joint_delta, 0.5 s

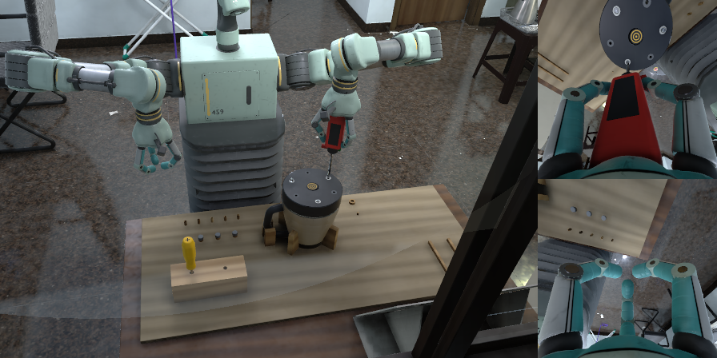R joints 128 50 -105 131 -96 104 -33, 343 -216 276, 0 0 -100, -24 -97 0, 17, tips 0 -17 132, 14 8 132, -14 8 132. L joints 130 53 -99 121 -98 120 -75, 356 245 336, -1 -1 -100, -21 -98 1, 36, tips 0 29 145, 19 -19 144, -22 -9 146. Torso joints 303. Base. Camera 1312 -103 1046, -75 14 -65, 16 99 3

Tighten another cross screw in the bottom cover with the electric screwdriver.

Ri500500500m500500500 L495504514506497505646485t501472487i470538467m536499482 B500500500
